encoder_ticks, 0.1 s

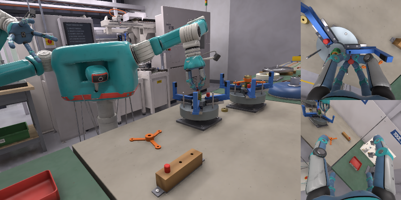R joints 65 41 -8 133 83 -87 127, 368 -80 399, 40 79 -46, 85 -51 -15, 126, tips 0 -73 123, 72 0 123, 0 72 123, -72 0 123. L joints 85 124 -89 131 -84 76 53, 281 507 174, 10 10 -99, 87 47 14, 9, tips 0 12 122, 11 0 122, 0 -11 123, -11 0 123. Torso joints 453. Base. Camera 982 368 330, -96 -8 -27, -6 99 -9
2787,2512,1959,3560,2987,1058,3494,126,0,-73,123,72,0,123,0,72,123,-72,0,123,3016,3455,1041,3538,1098,2908,2654,9,0,12,122,11,0,122,0,-11,123,-11,0,123,453,0,0,2048

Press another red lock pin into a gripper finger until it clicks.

2787,2512,1959,3561,2987,1058,3494,126,0,-73,123,72,0,123,0,72,123,-72,0,123,3007,3451,1032,3540,1087,2893,2660,0,0,-2,113,-11,0,107,-1,12,107,13,0,108,453,0,0,2048
